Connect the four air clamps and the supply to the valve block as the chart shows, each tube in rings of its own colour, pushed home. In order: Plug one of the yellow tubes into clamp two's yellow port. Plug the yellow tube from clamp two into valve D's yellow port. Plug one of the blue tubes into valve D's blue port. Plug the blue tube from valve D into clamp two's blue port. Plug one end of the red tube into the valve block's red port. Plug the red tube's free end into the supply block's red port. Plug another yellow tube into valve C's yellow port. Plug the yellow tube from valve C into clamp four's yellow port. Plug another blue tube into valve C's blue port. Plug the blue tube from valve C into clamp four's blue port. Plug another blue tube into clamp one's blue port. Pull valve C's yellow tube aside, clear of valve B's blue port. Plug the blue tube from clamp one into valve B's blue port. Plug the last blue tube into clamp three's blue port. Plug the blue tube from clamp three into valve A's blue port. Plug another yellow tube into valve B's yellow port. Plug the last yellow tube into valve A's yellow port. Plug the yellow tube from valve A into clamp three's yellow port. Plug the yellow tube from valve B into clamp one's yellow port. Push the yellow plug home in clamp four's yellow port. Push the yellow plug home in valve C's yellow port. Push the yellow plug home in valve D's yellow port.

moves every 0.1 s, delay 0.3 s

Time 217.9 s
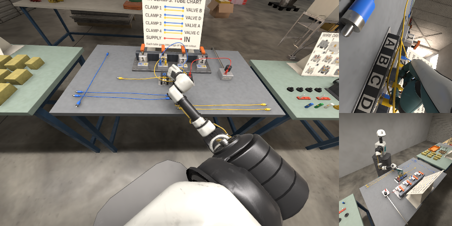C555 R518610407542541581412496547002t516534606i518556609m506545563r489543555l477542551e560618297

R500508497t505520488i504481486
R500509498
R500511498t506520488i504480486
hold
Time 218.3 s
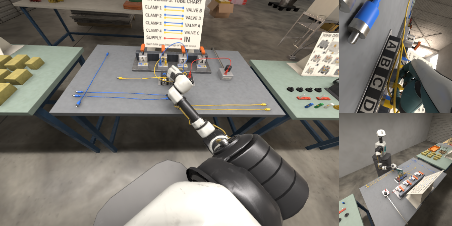C555 R517611407542541581412496547001t515535606i518556609m506545563r489543555l477542551e559619296

hold
R501507499
hold
hold
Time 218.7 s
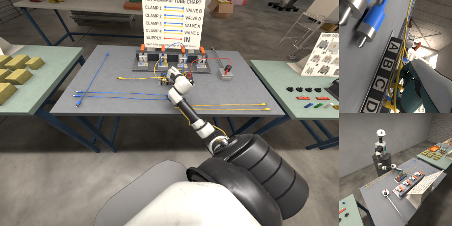C555 R517613407542541581412496547001t513535606i518556609m506545563r489543555l477542551e559619295

R500503499
R500500499
R500498499
R500497498
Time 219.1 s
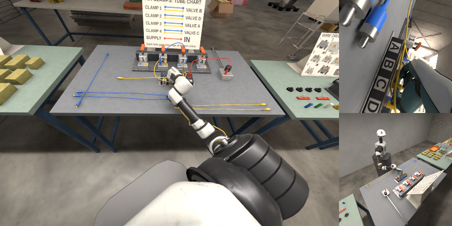C555 R517613407541541581412496547001t513535606i518556609m506545563r489543555l477542551e559619295

R500497498
R500497498t505520488i504481487
Rt504515492i503485491m500500499l501500500
Rt503511495i502489494l501500499
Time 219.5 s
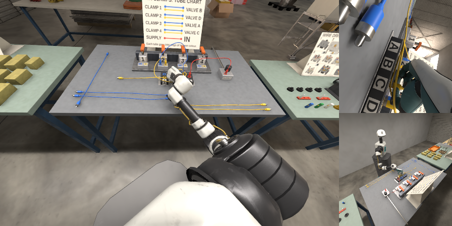C555 R517612406542542581412497547001t515535606i519556609m506545563r489543555l477542551e559619295

Rl500500499
Rt503508496i502492495m500499502r500499501l501499501
Rt502501498i500501497m500499506r501498504l501498504
Rt502494500i499509499m500499510r501496507l501497508
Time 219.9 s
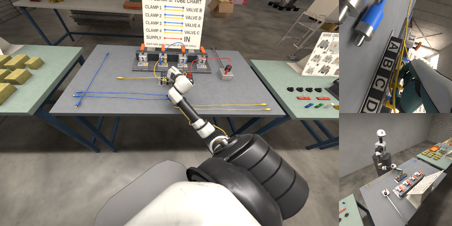C555 R517612406542542581412497547001t515535606i518556609m506545562r489543555l478542550e559619295

Rt501493501i498510499m500501507r500498506
Rt501492502i498509500m500501504
Rt501495500i500503500m500500502r500500502
Rt501496499r500500502l501500502
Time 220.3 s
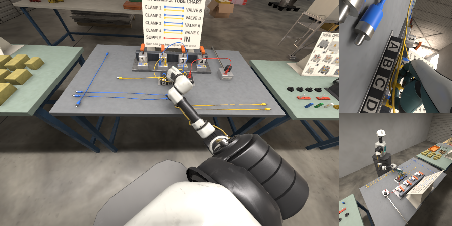C555 R518612406542542581412497547006t517532606i518562607m506544570r490540561l478539556e559619295

Rt501498499i500499500m500499502r500500502
R498496496m500499502r500500502
R497494492r500500502
R494492488t500501500
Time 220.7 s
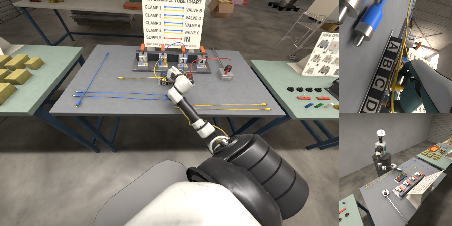C555 R517612406542542581412497547016t518525606i518567608m506544573r490540564l479539559e559619295

R492490485
R491483484500502501500t500502500
R491476485498504503500t500501501
R489471482496507507500t499501501
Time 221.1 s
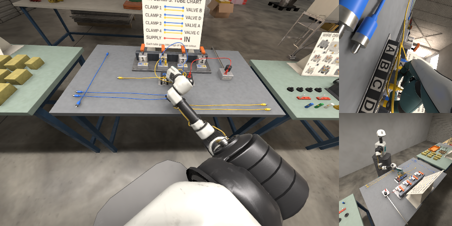C555 R516610403542542581412497547015t518525606i517567608m506543574r490540566l479539560e559620294

R486469477493511512500
R484471471490514516500t500501500
R481474468488516519500
R479479466487515521500
